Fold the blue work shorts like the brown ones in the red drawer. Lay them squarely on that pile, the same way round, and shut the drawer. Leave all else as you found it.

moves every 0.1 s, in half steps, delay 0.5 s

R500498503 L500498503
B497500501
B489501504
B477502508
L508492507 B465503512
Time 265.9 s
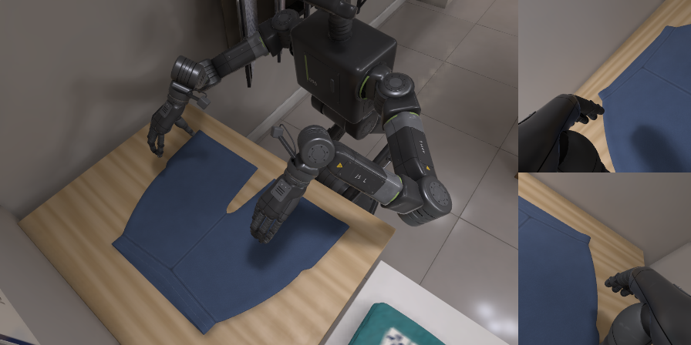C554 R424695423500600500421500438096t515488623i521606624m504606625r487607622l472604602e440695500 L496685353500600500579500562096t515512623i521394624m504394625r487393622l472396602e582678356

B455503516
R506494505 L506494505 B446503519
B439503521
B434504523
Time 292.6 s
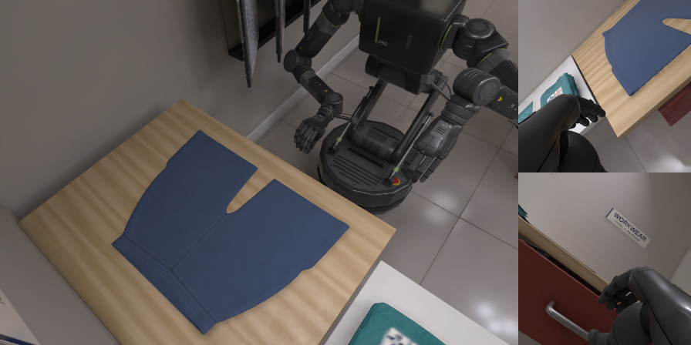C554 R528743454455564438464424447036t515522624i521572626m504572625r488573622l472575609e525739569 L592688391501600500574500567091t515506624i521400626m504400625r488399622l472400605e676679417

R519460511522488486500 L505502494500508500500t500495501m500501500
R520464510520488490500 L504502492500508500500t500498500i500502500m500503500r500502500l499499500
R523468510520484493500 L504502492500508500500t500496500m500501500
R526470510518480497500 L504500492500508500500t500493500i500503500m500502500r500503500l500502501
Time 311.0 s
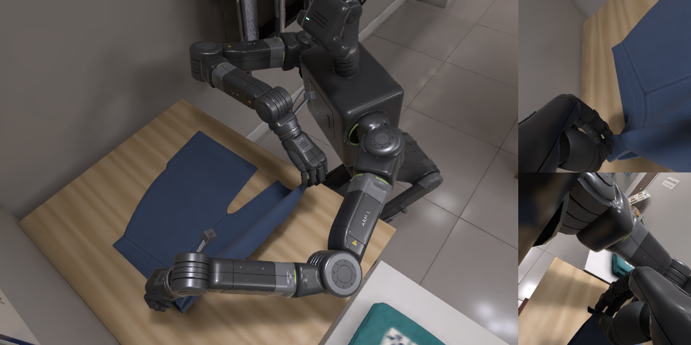C554 R522689387512599490563485424000t515545621i521558626m504556625r487552622l473553609e451656471 L434708316504599485594491466000t517455621i520441626m503446624r488450622l473448609e526684319

R457474539496500495500e490516553 L477484523494498499500
R455476540496498495500e492520552 L476486524494498502500
R453480541498498497500 L474488525494498502500
R455482540498500497500 L476488524494498499500
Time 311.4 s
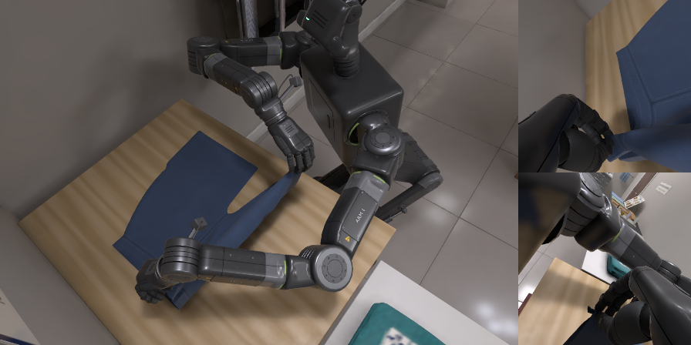C554 R514683394514598487563481424000t515545621i521558626m504556625r487552622l473553609e448658481 L430705320504598482595490469000t517454621i520441626m503446624r488450622l473448609e521682322

R455484543498500497500 L476488524494496499500
R455486543496500495500 L477490526
R452488542496500495500 L475494527496498501500
R455492540498500497500 L476494524494498499500
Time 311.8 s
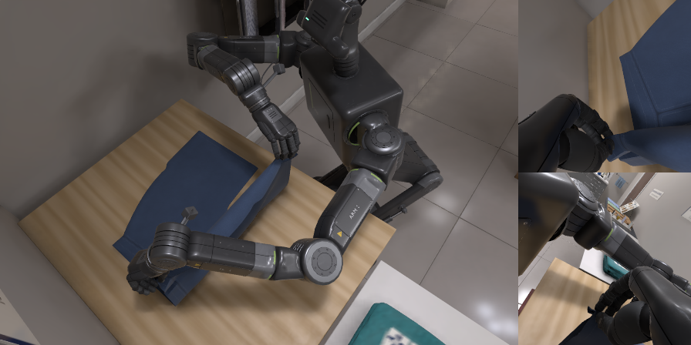C554 R506679400517597485562478425000t515545621i521558626m504556625r487552622l473553609e446661489 L426702323505598479595489470000t517454621i520441626m503446624r488450622l473448609e517681324

R462494537498500497500 L480494520494498499500
R477496526 L488496514496498501500
R490498513 L496498508
L500498503
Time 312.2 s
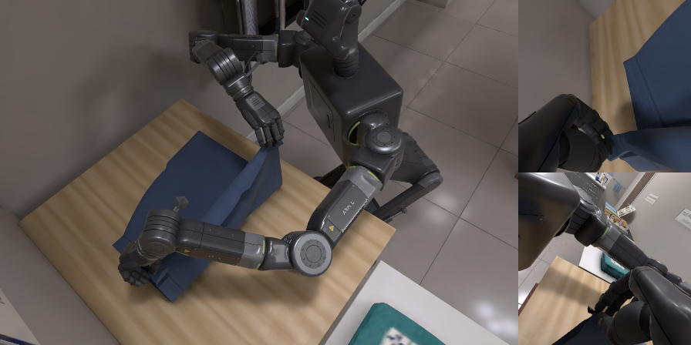C554 R497675408520597483562474426000t515545621i521558626m504556625r487552622l473553609e446665499 L421701328505597476595488472000t517454621i520441626m503446624r488450622l473448609e512679328

hold
hold
hold
hold
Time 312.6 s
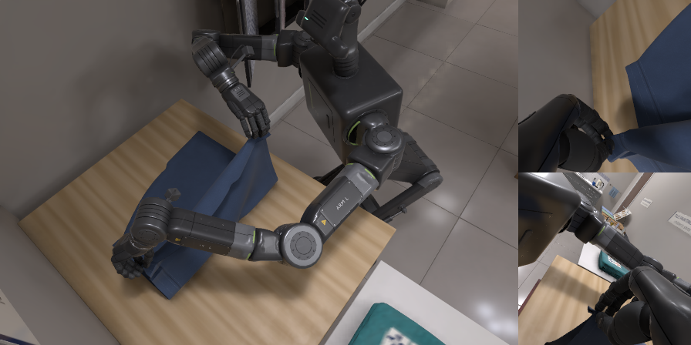C554 R489675415522596481561471426000t515545621i521558626m504556625r487552622l473553609e447670507 L416700331506596473596487474000t517454621i520441626m503446624r488450622l473448609e508677331

R492496509499500498500 L498492504
R481496517498500497500e503510520 L495488509498500501500
R468498527496500495500e506514534 L487488515
R463500534496500495500 L482494519496498501500
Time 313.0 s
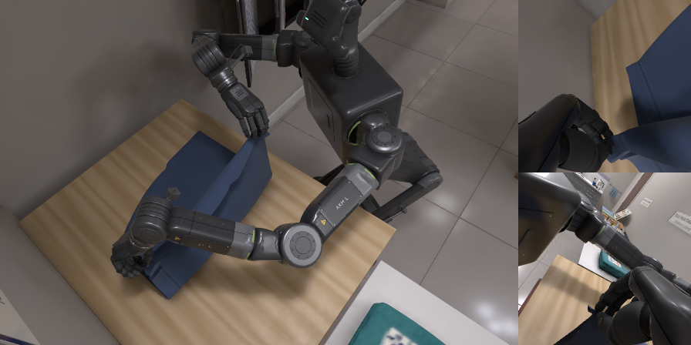C554 R489675415522596481561471426000t515545621i521558626m504556625r487552622l473553609e447670507 L416700331506596473596487474000t517454621i520441626m503446624r488450622l473448609e508677332

R461504538496500495500 L479498521494498499500
R459506539498500497500 L479500521494498499500
R458508537498500497500 L479502521496498501500
R458508537498500497500 L479504521496498501500
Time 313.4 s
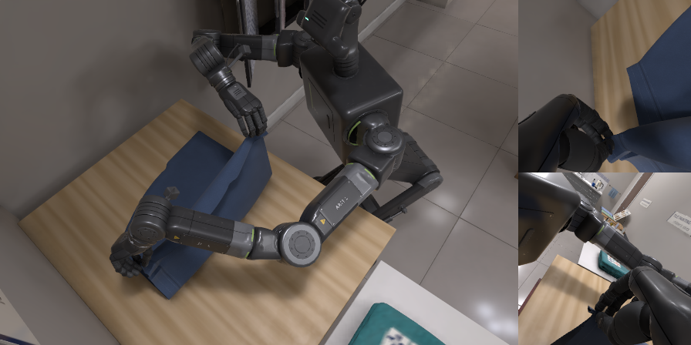C554 R487674416523595481561470426000t515545621i521558626m504556625r487552622l473553609e447670509 L415699332506596473596487474000t517454621i520441626m503446624r488450622l473448609e507677332

R460510536498500497500 L479504521496498501500
R460512536498500497500 L479504521494498502500
R461516535498500497500e513514530 L480506520494498502500
R460518533498500497500e513514530 L480508520496498501500
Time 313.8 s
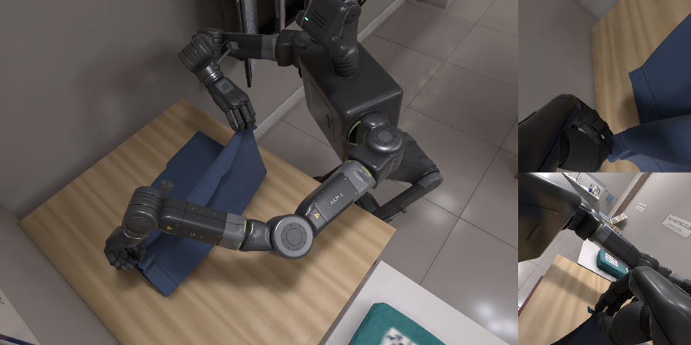C554 R479675423526594478560466427000t515545621i521558626m504556625r487552622l473553609e449674517 L411699336506595470596486475000t517454621i520441626m503446624r488450622l473448609e503675336

R502498503500500500500 L510490497501500502500
hold
R501498502
hold
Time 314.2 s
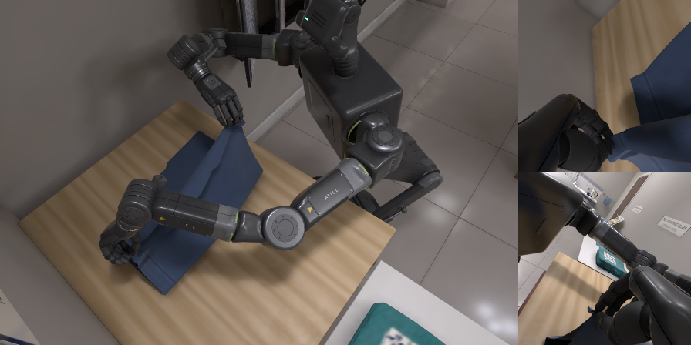C554 R470678430529593476559463428000t515545621i521558626m504556625r487552622l473553609e451679523 L406701340506594467596486478000t517454621i520441626m503446624r488450622l473448609e499675342

hold
hold
hold
hold
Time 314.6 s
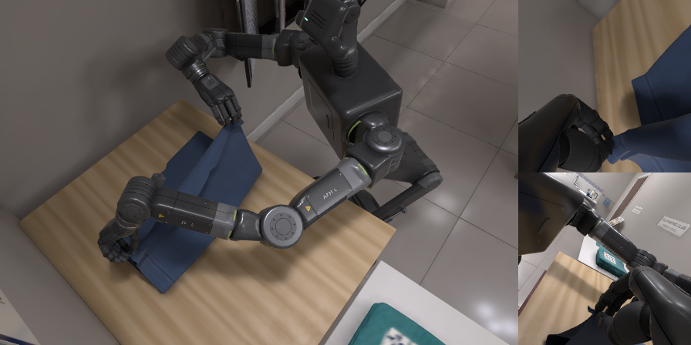C554 R470678430529593476559463428000t515545621i521559626m504556625r487552622l473553609e451679523 L406700339506594467597486478000t517454621i520441626m503446624r488450622l473448609e500675341

hold
hold
hold
hold
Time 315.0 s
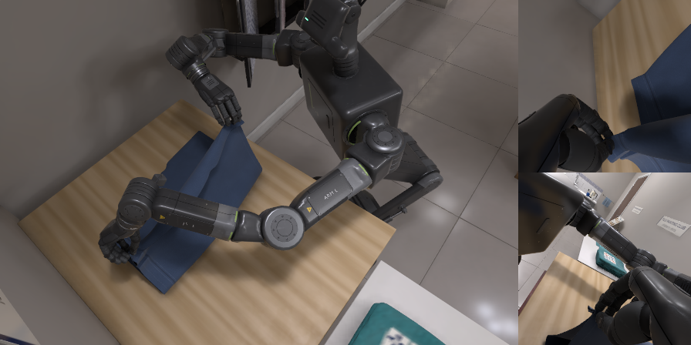C554 R470678430529593476559463428000t515545621i521559626m504556625r487552622l473553609e451679523 L406700340506594467597486478000t517454621i520441626m503446624r488450622l473448609e500675341

hold
hold
hold
hold
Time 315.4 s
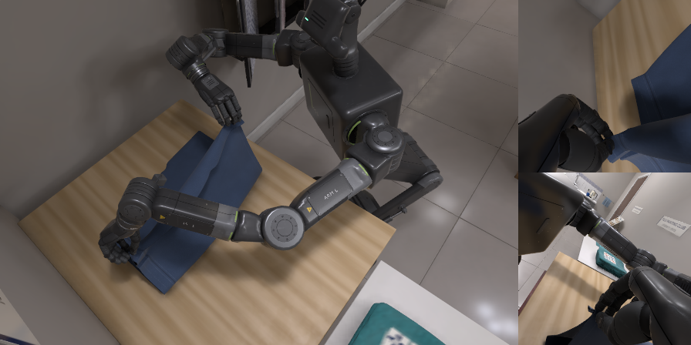C554 R470678430529593476559463428000t515545621i521559626m504556625r487552622l473553609e451679523 L406700340506594467597486478000t517454621i520441626m503446624r488450622l473448609e500675341

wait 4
Re497528482
Re496552465
Re496568452 L501498502
Re500564447
Re502566440
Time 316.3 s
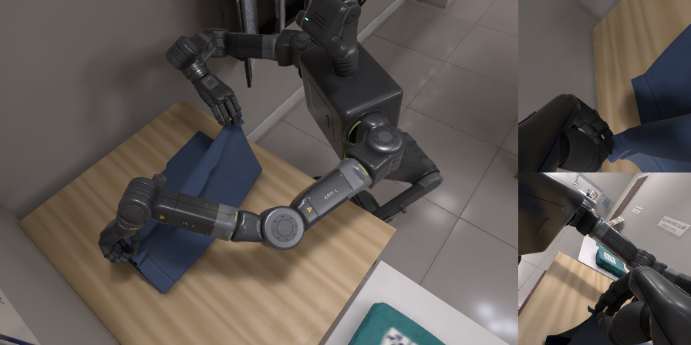C554 R470678430529593476559463428000t515545621i521559626m504556625r487552622l473553609e451679523 L406700340506594467597486478000t517454621i520441626m503446624r488450622l473448609e500675341

Re504560436
Re507558431
Re511556426
Re515550421
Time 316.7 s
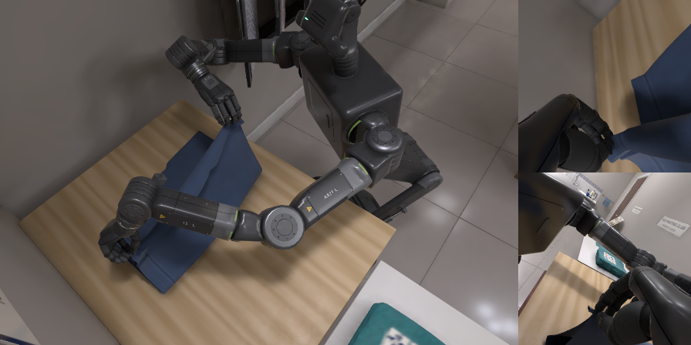C554 R470678430529593476559463428000t515545621i521559626m504556625r487552622l473553609e451690516 L406700340506594467597486478000t517454621i520441626m503446624r488450622l473448609e500675341

Re511536439
hold
hold
hold
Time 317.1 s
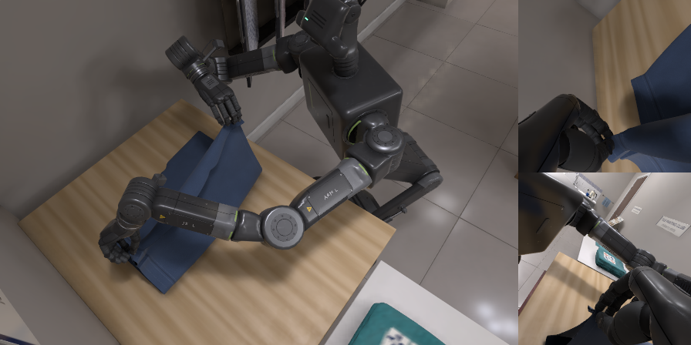C554 R470678430529593476558463428000t515545621i521559626m504556625r487552622l473553609e451699506 L406700340506594467597486478000t517454621i520441626m503446624r488450622l473448609e500675341

hold
hold
hold
R498500504501502502500 L500500500499502498500
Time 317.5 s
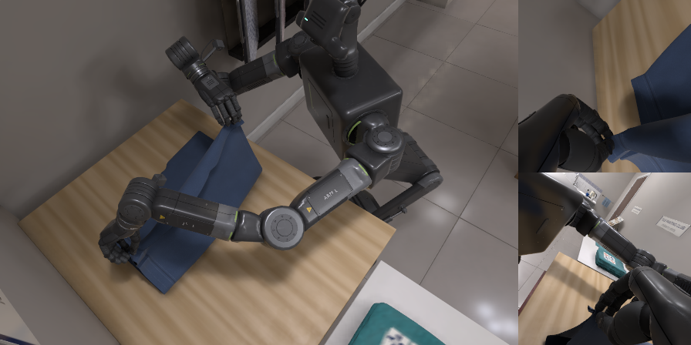C554 R470678430529593476558463428000t515545621i521559626m504556625r487552622l473553609e453707495 L406701340506594467597486478000t517454621i520441626m503446624r488450622l473448609e500675341

R493502508e497492520 L497502502
R487504513502504503500e497488532 L495502506499500498500
R482506516503506500500e498488540 L493502510497498500500
R479508521503508500500e500488546 L490502513
R477510523503508500500e499486551 L487504513497500500500
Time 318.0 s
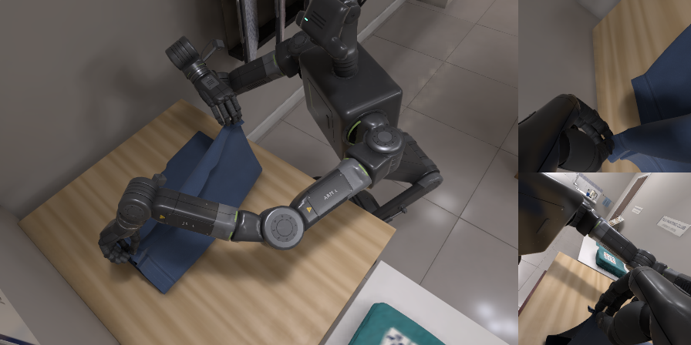C554 R470678430528593476558464427000t515545621i521559626m504556625r487552622l473553609e453707495 L406701340506594467596486477000t517454621i520441626m503446624r488450622l473448609e499675341

R476510521503508500500e502490542 L487504513496500501500
R477512520504508499500e503498530 L490506513
R479512519504508499500 L490506513497498502500
R480514520504508502500 L490508510497498500500
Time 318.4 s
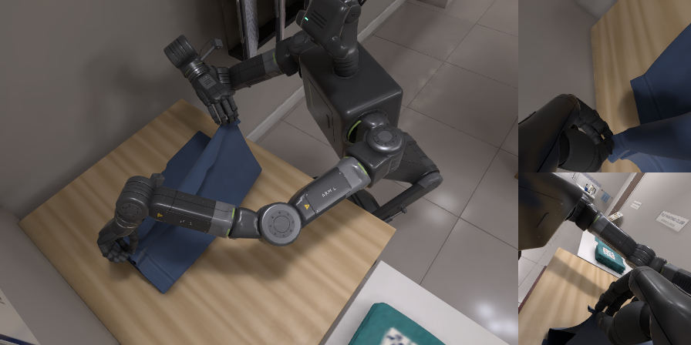C554 R467679432527594477556465425000t515545621i521559626m504556625r487552622l473553609e453705500 L405701341507594466596485478000t517454621i520441626m503446624r488450622l473448609e498674343

R480514520504508502500 L490508510497498500500
R480516520503506500500 L491506512
R479516519503508500500 L491506512497500502500
R479516519503508500500 L490508510496500501500
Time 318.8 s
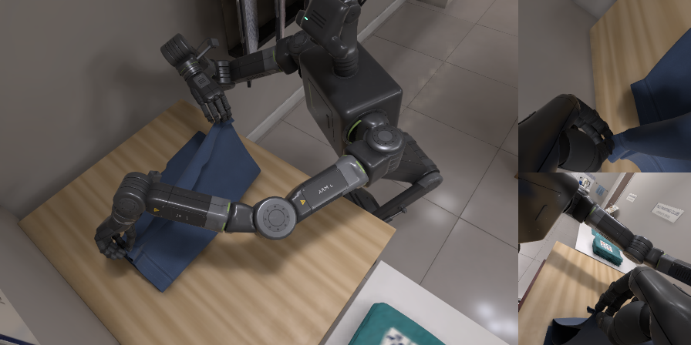C554 R462682437526594478552467421000t515545621i521558626m504556625r487552622l473553609e453703509 L402703344507593464596485478000t517454621i520441626m503446624r488450622l473448609e496674346

R481516517504508502500 L490510510
R481516517504508499500 L492508509497498500500
R482518516503508500500 L493508510
R484518515503508500500 L493510510496498501500
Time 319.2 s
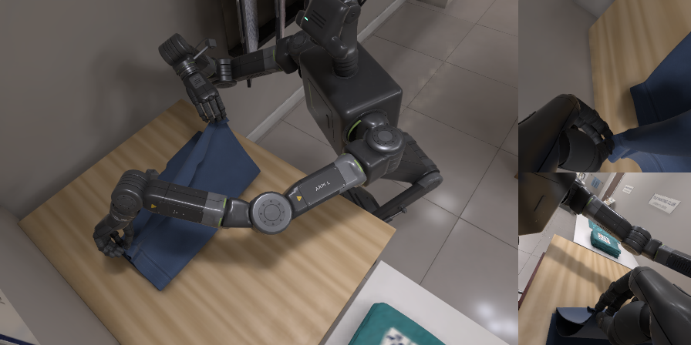C554 R457685441525595479548469418000t515545621i521558626m504556625r487552622l473553609e455704513 L400705346507592463597484480000t517454621i520441626m503446624r488450622l473448609e494674349

R484518515504508502500 L493510508
R484518515504508502500 L493510508
R484520515504508502500 L493510508498500501500
R485520514503508500500 L493510508496498501500
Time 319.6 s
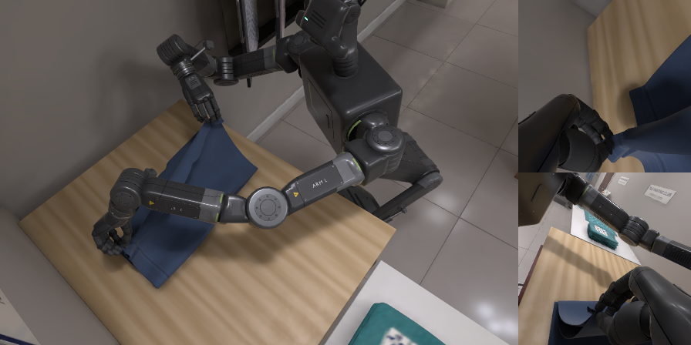C554 R452690444524595480543471414000t515545621i521558626m504556625r487552622l473553609e457706518 L397707348508592460597484481000t517454621i520441626m503446624r488450622l473448609e492674353

R487522513504508499500 L493512508
R487522513503508500500 L493510508
R487522513504508502500 L495510506498500501500
R489522511504508502500 L495512506496500501500
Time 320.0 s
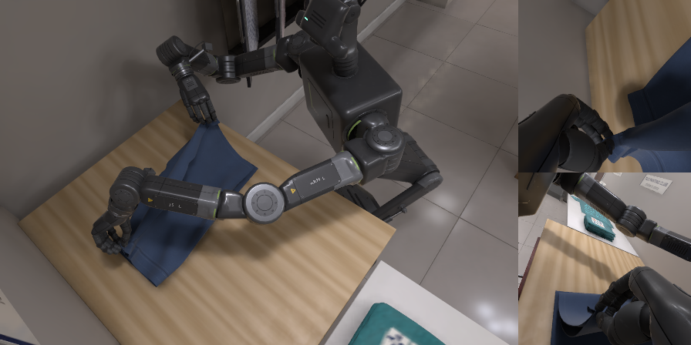C554 R449694448522596481539474412000t515545621i521558626m504556625r487552622l473553609e459707522 L395710350508591459597484482000t517454621i520441626m503446624r488450622l473448609e490675356

R489522511503508500500 L496512505
R490524510503508500500 L496512505496498501500
R490522510504508502500 L496512505
R492524509504508502500 L498512507
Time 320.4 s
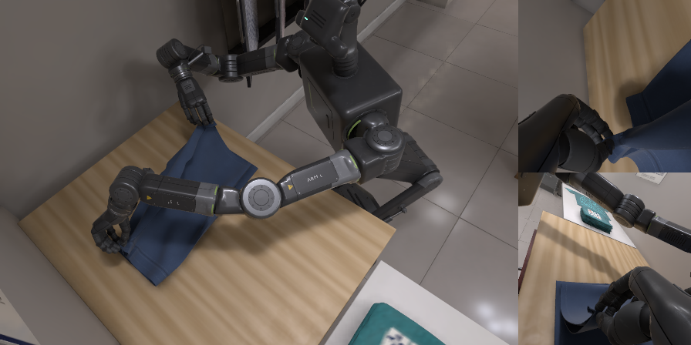C554 R445699450521596482534476409000t515545621i521558626m504556625r487553622l473553609e461708525 L393712351508590457597483483000t517454621i520441626m503446624r488450622l473448609e489675360

R492524509503508500500 L498512504498500501500
R492524509503508500500 L498512504496500501500
R493524508503506500500 L498514504
R493526508503506500500 L500512503497498500500
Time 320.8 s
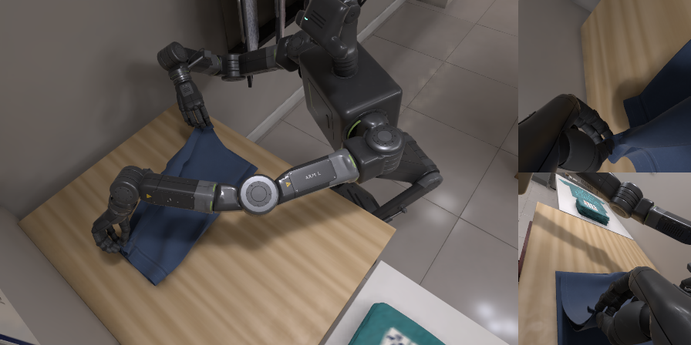C554 R443703452520596483529477407000t515545621i521558626m504556625r487553622l473553609e463709527 L392715352508589455597483484000t517454621i520441626m503446624r488450622l473448609e488675362

R495528509 L501514502497498500500
R494528512 L499512508
R494528512 L500512510496500501500
R494528512 L500510510
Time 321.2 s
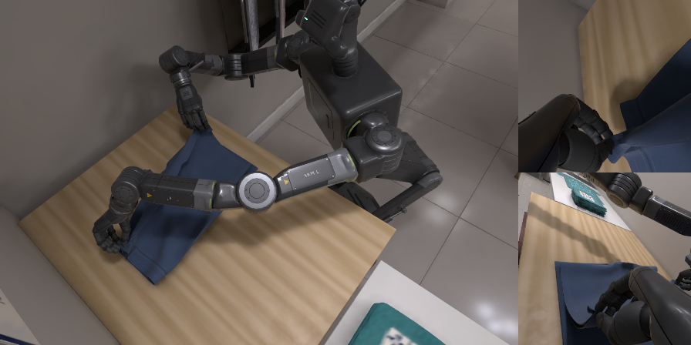C554 R441709454519597484524480405000t515545621i521558626m504556625r487553622l473553609e465711530 L390718354508588453597483484000t517454621i520441626m503446624r488450622l473448609e487676365

R495522514 L500508507496500501500
R497518512 L500506507e497494510
R497514510 L502504506e498492507
R499510508 L502500506498498501500e498494507
